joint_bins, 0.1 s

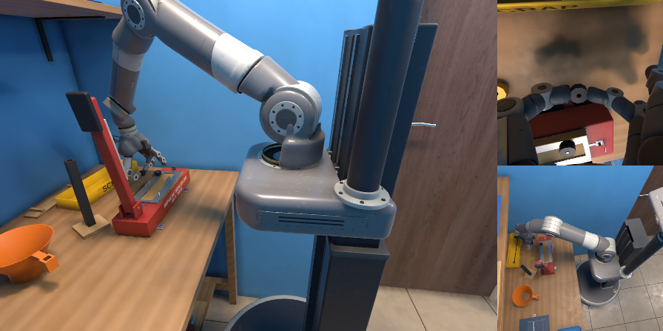R joints 12 53 -18 87 -2 48 59, 615 -291 51, -3 -13 -99, -22 -97 13, 19, tips 0 -24 157, 30 100 175, 0 18 160, -30 100 175. Torso joints 811. Base. Camera 85 561 511, 11 -90 -43, -99 -12 -1

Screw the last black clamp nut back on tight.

121 119 123 136 126 133 135 7 128 128 128 128 128 128 128 128 128 128 128 128 128 128 128 128
